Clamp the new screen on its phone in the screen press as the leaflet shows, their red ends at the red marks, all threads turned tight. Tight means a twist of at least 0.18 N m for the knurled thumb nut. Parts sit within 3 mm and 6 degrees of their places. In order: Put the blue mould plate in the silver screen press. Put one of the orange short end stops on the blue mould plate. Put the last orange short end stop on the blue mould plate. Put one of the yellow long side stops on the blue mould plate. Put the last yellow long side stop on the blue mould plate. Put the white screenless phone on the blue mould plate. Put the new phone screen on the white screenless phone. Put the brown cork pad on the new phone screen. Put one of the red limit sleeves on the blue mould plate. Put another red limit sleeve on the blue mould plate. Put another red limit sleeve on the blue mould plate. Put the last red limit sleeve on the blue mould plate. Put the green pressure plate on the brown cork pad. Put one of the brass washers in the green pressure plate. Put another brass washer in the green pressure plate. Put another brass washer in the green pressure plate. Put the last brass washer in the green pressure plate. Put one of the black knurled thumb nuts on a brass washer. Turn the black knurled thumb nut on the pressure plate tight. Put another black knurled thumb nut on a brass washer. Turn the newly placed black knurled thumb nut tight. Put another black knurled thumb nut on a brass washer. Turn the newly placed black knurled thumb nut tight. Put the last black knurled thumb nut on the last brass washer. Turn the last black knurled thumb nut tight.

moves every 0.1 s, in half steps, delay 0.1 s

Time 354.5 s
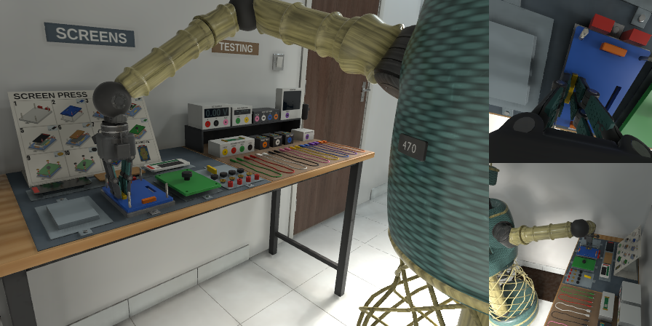C517 R420579442500600500575500566011e500459506

R500498497
R502494499
R504482502
R513472516500502500500
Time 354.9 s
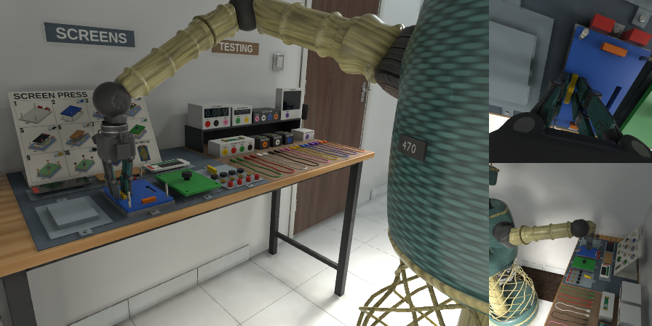C517 R420578442500600500575500566017e500459506

R535470544e551496547
R557476570500504500500e576510572
R569482588500506500500e595518583
R574486595e603530584
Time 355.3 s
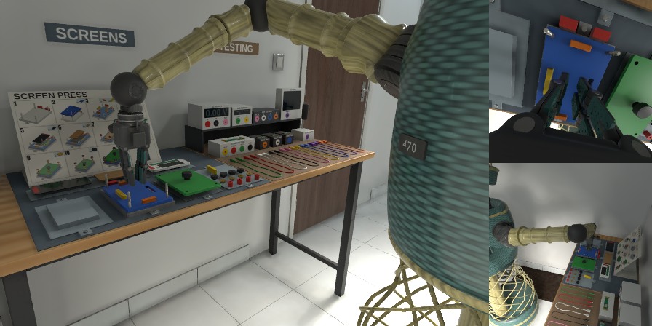C517 R429573453499600500577501564017e511458515

R575486593502504499500e609542581
R574488592502506499500e614556578
R568494584
R561498579500504497500
